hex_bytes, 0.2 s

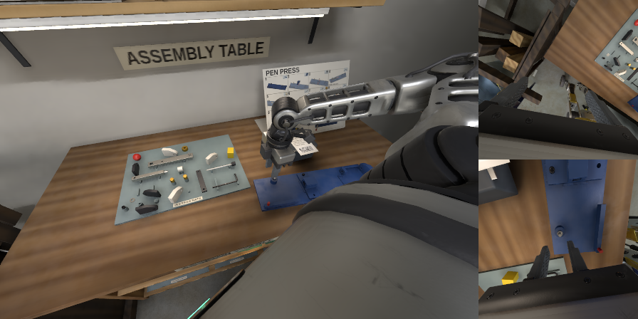R 108 414 330, 0 100 0, 31 0 -95, 34. L -530 97 9, 0 100 0, 79 0 62, 110. Base. Head -38 48. Camera 1348, 0 74 67, 100 0 0

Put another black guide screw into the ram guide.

6257AB7FF7FC80F643B04800800800800800800000800800800800800
